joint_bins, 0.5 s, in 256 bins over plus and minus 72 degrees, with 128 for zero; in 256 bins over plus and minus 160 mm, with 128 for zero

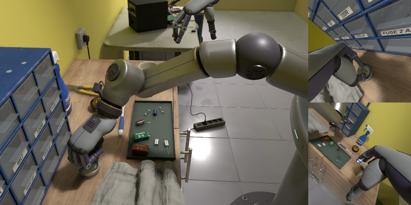R joints -36 25 102 -37 32 31, 517 0 239, 0 0 -100, 88 47 0, 106, tips 16 -12 136, 28 115 137, 5 116 138, -18 116 134. L joints 7 56 66 -73 54 101, 700 450 37, 3 5 -100, -41 -91 -5, 3, tips 16 -31 136, 24 -67 137, 5 -35 94, -11 -29 83. Camera 394 843 565, 25 -78 -58, -95 -30 0

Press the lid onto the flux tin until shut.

128 128 128 128 128 128 255 128 128 128 128 128 128 128 128 128 128 128 128 130 130 131 124 125 134 20 127 132 130 129 122 129 128 126 132 128 126 133
